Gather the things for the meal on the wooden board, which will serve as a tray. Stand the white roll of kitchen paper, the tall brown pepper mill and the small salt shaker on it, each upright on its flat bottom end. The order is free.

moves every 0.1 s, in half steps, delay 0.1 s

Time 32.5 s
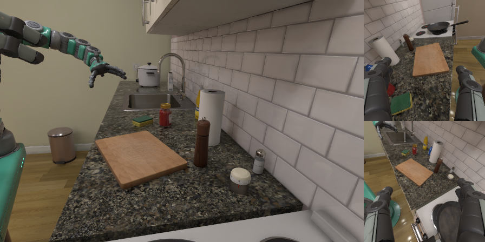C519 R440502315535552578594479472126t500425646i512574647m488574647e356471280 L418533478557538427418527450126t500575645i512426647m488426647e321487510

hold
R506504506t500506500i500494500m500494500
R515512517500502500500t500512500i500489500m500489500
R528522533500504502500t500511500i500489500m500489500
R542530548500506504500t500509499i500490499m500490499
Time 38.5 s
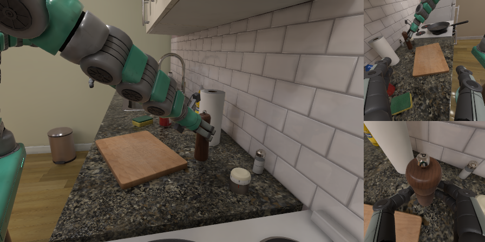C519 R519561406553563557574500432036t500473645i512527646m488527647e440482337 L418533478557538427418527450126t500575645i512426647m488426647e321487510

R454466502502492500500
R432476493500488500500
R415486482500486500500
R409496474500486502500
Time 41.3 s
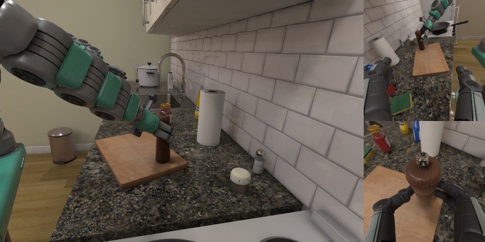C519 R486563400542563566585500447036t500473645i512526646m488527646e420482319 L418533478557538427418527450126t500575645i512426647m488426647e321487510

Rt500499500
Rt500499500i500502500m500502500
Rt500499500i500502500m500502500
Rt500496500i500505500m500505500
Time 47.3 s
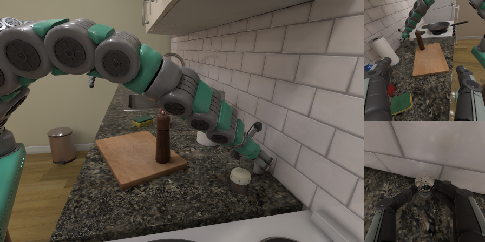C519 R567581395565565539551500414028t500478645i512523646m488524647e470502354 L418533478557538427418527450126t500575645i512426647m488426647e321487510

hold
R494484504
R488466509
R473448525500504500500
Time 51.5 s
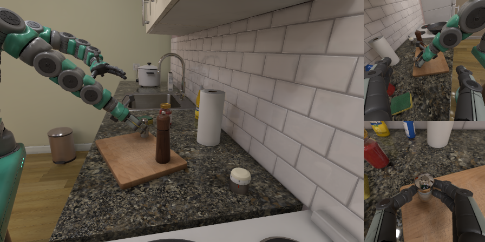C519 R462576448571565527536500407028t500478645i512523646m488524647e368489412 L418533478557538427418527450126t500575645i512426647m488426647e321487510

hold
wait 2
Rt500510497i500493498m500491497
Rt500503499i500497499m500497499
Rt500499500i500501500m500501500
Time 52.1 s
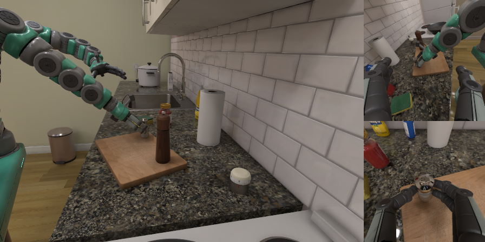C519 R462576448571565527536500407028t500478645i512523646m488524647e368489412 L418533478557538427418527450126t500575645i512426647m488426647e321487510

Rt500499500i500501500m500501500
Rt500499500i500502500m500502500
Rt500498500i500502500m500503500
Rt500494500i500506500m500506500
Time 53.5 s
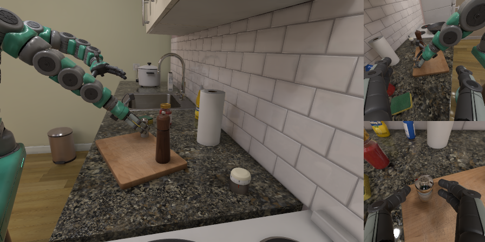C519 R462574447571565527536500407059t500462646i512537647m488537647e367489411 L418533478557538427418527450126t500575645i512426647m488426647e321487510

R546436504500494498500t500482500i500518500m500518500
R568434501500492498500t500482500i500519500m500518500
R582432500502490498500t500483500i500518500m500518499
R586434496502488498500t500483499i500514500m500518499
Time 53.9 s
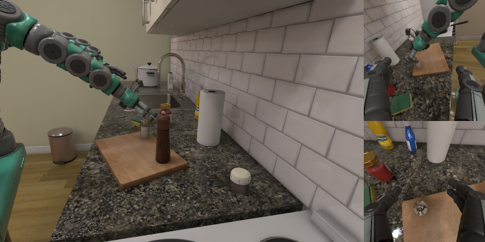C519 R473560448570564530540500408101t500441646i512559647m488558647e372483408 L418533478557538427418527450126t500575645i512426647m488426647e321487510

R587434488502488496500t500489500i500512499
R587432486504488494500
R587434482504488496500t500496500i500504500m500502500
R585434480502488496500
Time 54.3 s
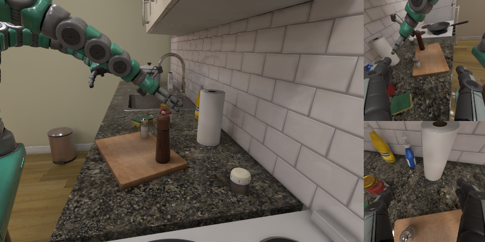C519 R492545446568563537548501412126t500427646i512573646m488574646e391473399 L418533478557538427418527450126t500575645i512426647m488426647e321487510

R581438478502488496500
R575450482502490496500
R565464489502494496500t500501500
R546484498
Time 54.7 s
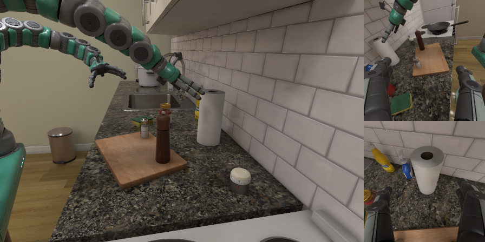C519 R509534442566561543554500416126t500424645i512574647m488574646e407467389 L418533478557538427418527450126t500575645i512426647m488426647e321487510

R530498505
R514506505
R504504502
hold
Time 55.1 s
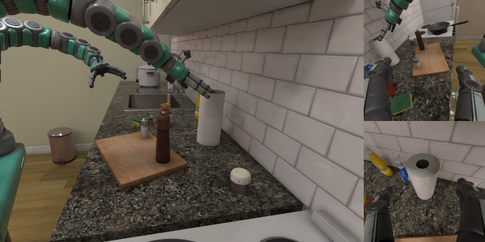C519 R514533443567561544555500416126t500425646i512574647m488574646e414468389 L418533478557538427418527450126t500575645i512426647m488426647e321487510

R498500500500498500500
hold
R500500500500500500500
hold
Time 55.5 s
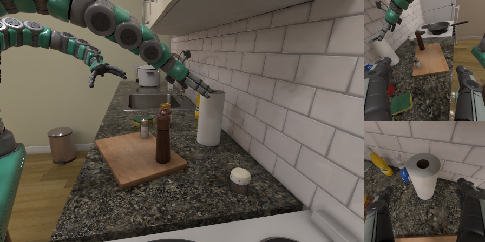C519 R514532443566560544555500417126t500425646i512574647m488574646e414467388 L418533478557538427418527450126t500575645i512426647m488426647e321487510

R502502500
R510512506
R521522515
R537534526
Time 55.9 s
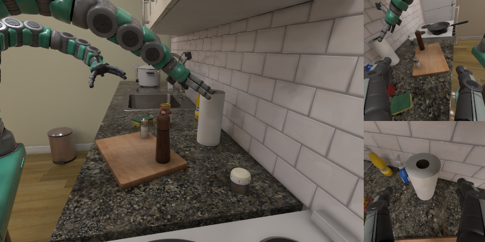C519 R516534444566561544555500417126t500425646i512574647m488574646e415468389 L418533478557538427418527450126t500575645i512426647m488426647e321487510

R549542532
R552548537
R551546532
R543538526
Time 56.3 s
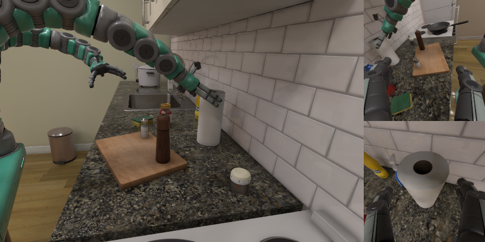C519 R526543451566561544555500417126t500425646i512574647m488574646e425475395 L418533478557538427418527450126t500575645i512426647m488426647e321487510

R535530524
R525518517
R518516509
hold
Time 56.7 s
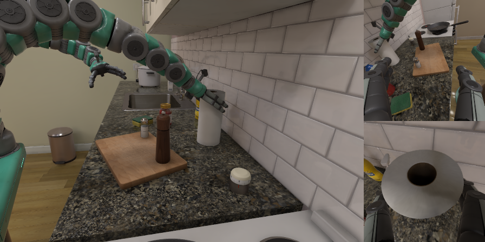C519 R533549455566561544555500417126t500425646i512574647m488574646e433482399 L418533478557538427418527450126t500575645i512426647m488426647e321487510

R502502502
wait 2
Rt500503500i500497500m500497500
Rt500508500i500492500m500491500
Rt500512500i500488500m500488500
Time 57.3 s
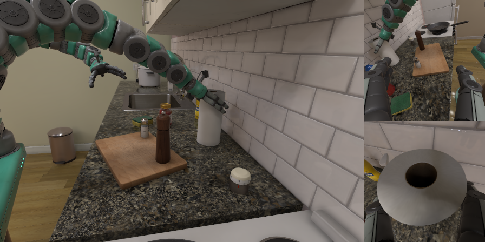C519 R533550455566560544555500417126t500427646i512572647m488572647e435483399 L418533478557538427418527450126t500575645i512426647m488426647e321487510

Rt500511500i500489500m500488500
Rt500508500i500489500m500489500
Rt500506500i500489500m500489500
Rt500505500i500489500m500488500
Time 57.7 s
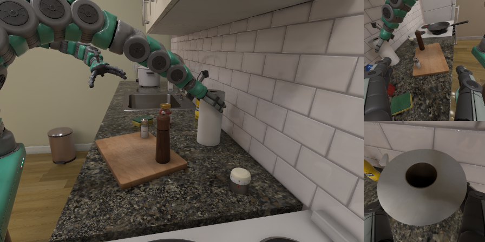C519 R533550455566560544555500417100t500440646i512558647m488557647e435483399 L418533478557538427418527450126t500575645i512426647m488426647e321487510

Rt500501500i500501500m500501500
Rt500499501i500501500m500499500
Rt500504502i500498501m500497501
Rt500507502i500493501m500493501
hold
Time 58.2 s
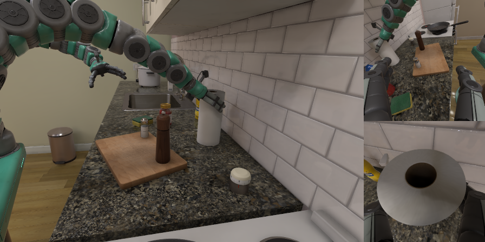C519 R533550455566560544555500417097t500440647i512555647m488554647e435483399 L418533478557538427418527450126t500575645i512426647m488426647e321487510

Rt500510500i500490500m500490500
hold
Rt500509500
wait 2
Re509494488
hold
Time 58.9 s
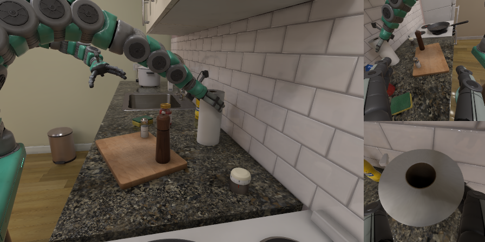C519 R533550455566560544555500417091t500443646i512552647m488551647e435483399 L418533478557538427418527450126t500575645i512426647m488426647e321487510

Rt500511501i500490500m500490500e511494486
hold
Re511496486
hold
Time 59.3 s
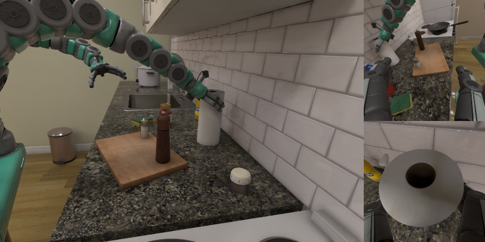C519 R533550455566560544555500417089t500444646i512551647m488550647e437482397 L418533478557538427418527450126t500575645i512426647m488426647e321487510

Re509498488
hold
R498494500e502496490
R492480496500502500500e490486492
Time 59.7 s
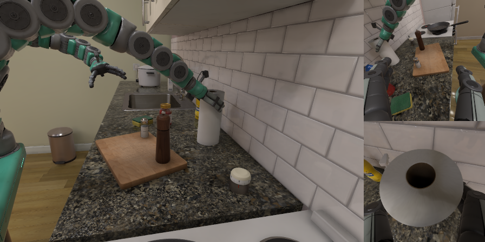C519 R533550455566561544555500417088t500445646i512550647m488550647e438481394 L418533478557538427418527450126t500575645i512426647m488426647e321487510

R479464487500504500500
R455452474500508500500
R432454463500512500500
R414458456500516500500
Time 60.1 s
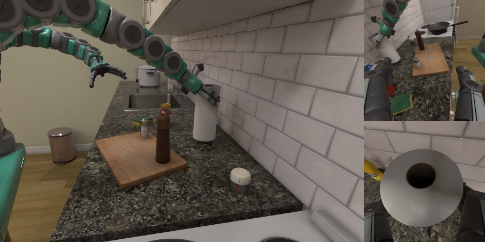C519 R526542451568560541552500414088t500445646i512550647m488550647e432476392 L418533478557538427418527450126t500575645i512426647m488426647e321487510

R406470452498520502500
R404474451498522502500
R400484449500524502500
R400486451500524500500
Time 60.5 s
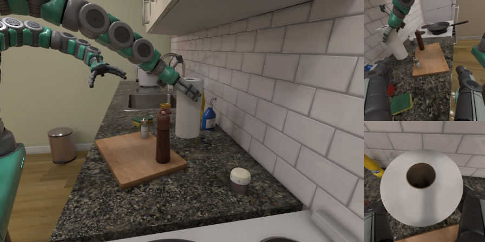C519 R506536441574560531539500408088t500445646i512550647m488550647e407469393 L418533478557538427418527450126t500575645i512426647m488426647e321487510

R400490451498524502500
R400496455498522502500
R398502455500522502500
R398506457500520502500
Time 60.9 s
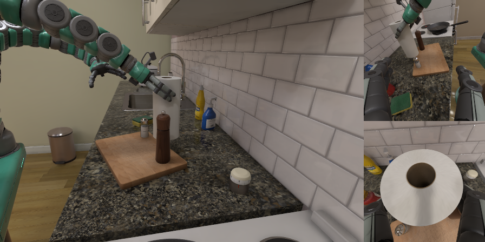C519 R485535430578560519523500403088t500445646i512550647m488550647e378470396 L418533478557538427418527450126t500575645i512426647m488426647e321487510

R404516459498518502500e394528495
R419526470498512502500e416530494
R439530479498508502500e442526495
R467530488500506502500e470518501
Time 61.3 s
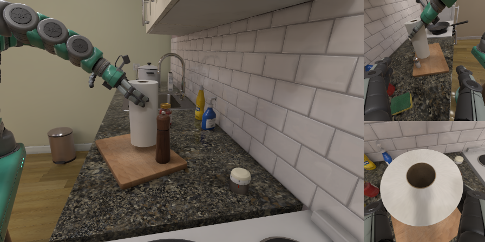C519 R466539422580560510512501401088t500445646i512550647m488550647e356476395 L418533478557538427418527450126t500575645i512426647m488426647e321487510

R484524499e492510506
Re500504504
hold
hold
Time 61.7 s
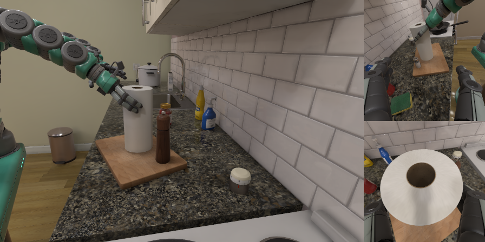C519 R463543421579560509510501401087t500445646i512550647m488550647e352479395 L418533478557538427418527450126t500575645i512426647m488426647e321487510

R500500500
R500502500
R500506500
R500510500
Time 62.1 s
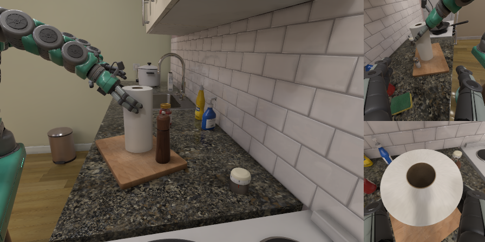C519 R463544421579560509510501401087t500445646i512550647m488550647e352479395 L418533478557538427418527450126t500575645i512426647m488426647e321487510

R498510500
R498510500
R500500500
hold
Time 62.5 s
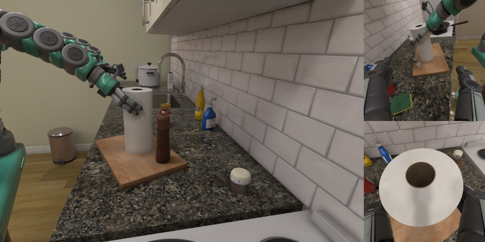C519 R463545421579560509511500401087t500445646i512550647m488550647e352480396 L418533478557538427418527450126t500575645i512426647m488426647e321487510

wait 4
Rt500508500i500492500
Rt500504500i500497500m500496500
Rt500499500i500501500m500501500
Rt500499500
R500500498t500498500i500502500m500502500
Rt500498500i500502500m500502500
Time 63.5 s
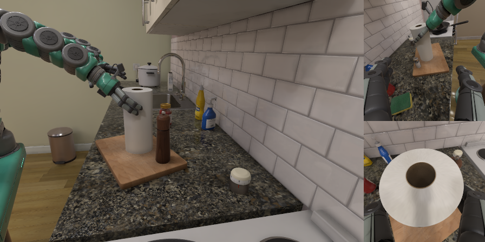C519 R463545421579560509510501401091t500443646i512551647m488551647e352480396 L418533478557538427418527450126t500575645i512426647m488426647e321487510

Rt500497500i500504500m500504500
Rt500491500i500510500m500511500
Rt500486499i500515500m500515500
Rt500487499i500514500m500514500
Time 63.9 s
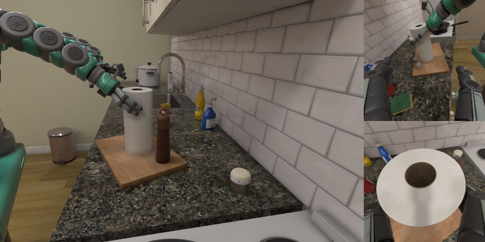C519 R463545421579560509510501401100t500439646i512556647m488556647e352480396 L418533478557538427418527450126t500575645i512426647m488426647e321487510

hold
Rt500499501
Rt500502501
hold
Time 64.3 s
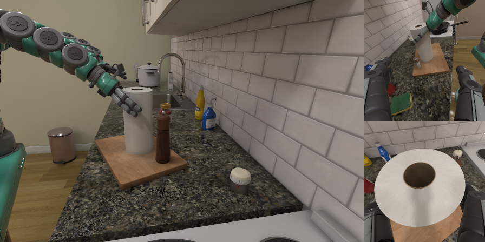C519 R463545421579560509510501401126t500427645i512570647m488570647e352480396 L418533478557538427418527450126t500575645i512426647m488426647e321487510

hold
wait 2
Re504492498
Re510486492
Re512484491
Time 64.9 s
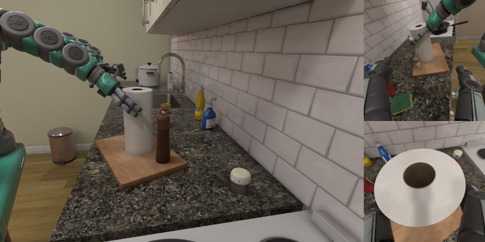C519 R463545421579560509510501401125t500428646i512570647m488570647e352479395 L418533478557538427418527450126t500575645i512426647m488426647e321487510

Re512484491
Re512484491
Re512486491
Re512486491
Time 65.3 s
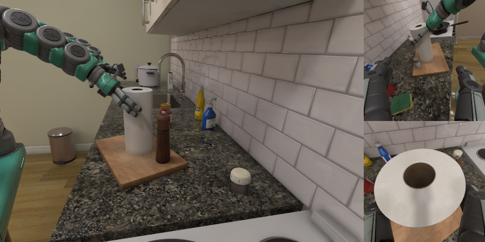C519 R463545421579560509510501401125t500428646i512570647m488570647e355476393 L418533478557538427418527450126t500575645i512426647m488426647e321487510

R496496500
R482486499
R464478500
R440474503500498500500
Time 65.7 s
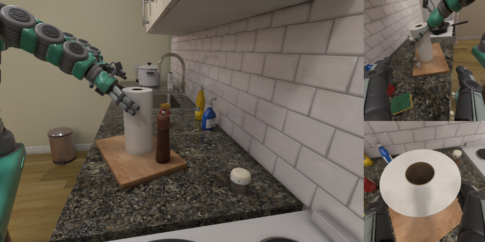C519 R460543420579560509510501401125t500428646i512570647m488570647e355473391 L418533478557538427418527450126t500575645i512426647m488426647e321487510

R420474502e442486453
R406480494e439484439
R406482490e441488437
R417482486498502502500e455488442
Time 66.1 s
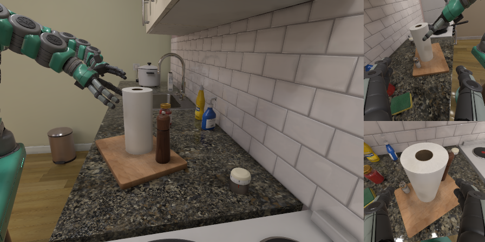C519 R443538420580560510511501401125t500428646i512570647m488570647e342471380 L418533478557538427418527450126t500575645i512426647m488426647e321487510

R434484489e474484451
R456488492e488486465
R472492497500502500500e495490482
Re498494494
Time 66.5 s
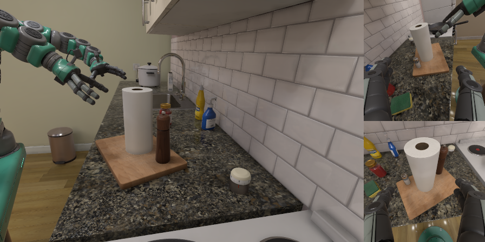C519 R430535417579560509511500401125t500428646i512570647m488570647e335469369 L418533478557538427418527450126t500575645i512426647m488426647e321487510

hold
hold
hold
hold
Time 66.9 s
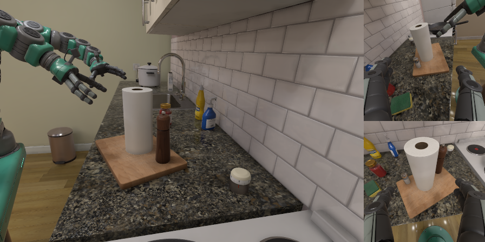C519 R429535417579560508510500401125t500428646i512570647m488570647e335469368 L418533478557538427418527450126t500575645i512426647m488426647e321487510

hold
hold
hold
hold
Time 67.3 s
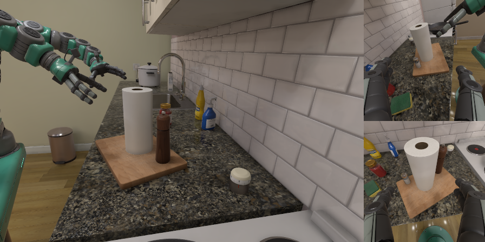C519 R429535417579560508510500401125t500428646i512570647m488570647e335468368 L418533478557538427418527450126t500575645i512426647m488426647e321487510

done
